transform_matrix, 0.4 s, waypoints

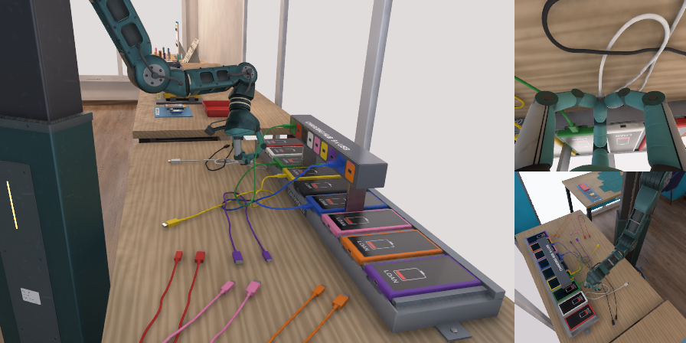R 330 -319 28, 12 -22 -97, 98 -12 15, 5, tips 0 -15 137, 14 8 137, 2 -1 129. Base. Camera -693 -624 412, 90 25 -36, 28 -96 4
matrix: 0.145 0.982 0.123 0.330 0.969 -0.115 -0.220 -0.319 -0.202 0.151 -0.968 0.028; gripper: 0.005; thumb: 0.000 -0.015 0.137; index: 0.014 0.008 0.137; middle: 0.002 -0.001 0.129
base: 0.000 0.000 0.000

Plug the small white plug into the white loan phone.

matrix: 0.035 0.989 0.145 0.338 0.979 -0.005 -0.203 -0.318 -0.200 0.149 -0.968 0.037; gripper: 0.000; thumb: 0.000 -0.007 0.132; index: 0.004 0.002 0.130; middle: 0.001 0.000 0.131
